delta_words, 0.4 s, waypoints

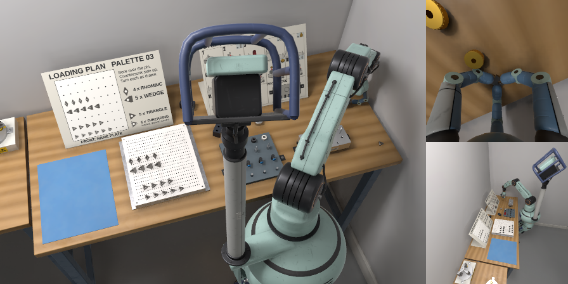R 550 1411 1146, 0 100 0, 77 0 64, 15, tips 0 -15 133, 13 8 133, -13 8 133. Base. Camera 1409, 0 83 56, 100 1 0

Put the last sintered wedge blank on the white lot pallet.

R down 3 tipaway 0 close 15t500502498i495497497m505497497 B500500500
